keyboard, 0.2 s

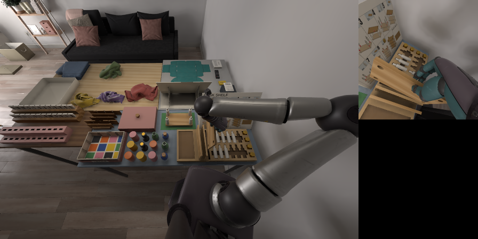R 190 572 324, -9 99 14, 99 10 -8, 3, tips 16 37 124, 24 55 126, 7 56 125, -10 42 57, -21 38 54. Camera 868, 0 84 54, 100 0 0

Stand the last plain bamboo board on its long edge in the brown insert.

> d7 f44 s3 k2 q2 l2 x3
